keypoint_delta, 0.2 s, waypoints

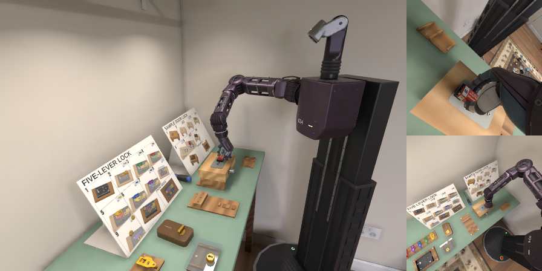R 89 533 1061, -37 92 14, 86 40 -33, 24, tips 13 21 104, 20 56 105, 5 57 105, -8 33 55, -18 33 50. Base. Camera 652, -1 37 93, 100 2 0

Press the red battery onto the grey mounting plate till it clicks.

R500500500513506494486493505t501511497i499496499m499494498r500500498l501500498 B500500500
